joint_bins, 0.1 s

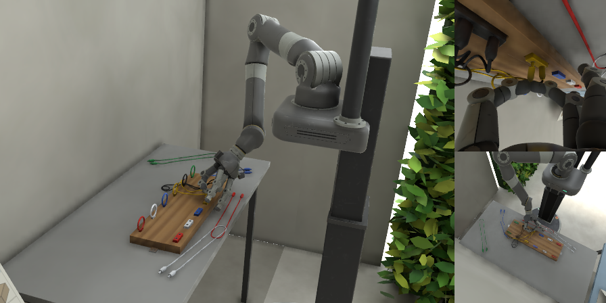R joints 50 74 13 130 -48 -45 -117, 424 -7 70, 50 50 -71, -71 70 -1, 0, tips 0 -10 159, 30 94 176, 0 8 161, -30 94 177. Torso joints 975. Base. Camera -93 1482 851, 26 -89 -37, -95 -30 6

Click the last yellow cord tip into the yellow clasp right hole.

133 131 127 126 120 124 131 0 128 126 130 128 129 127 128 130 131 128 129 128 128 128 128 128
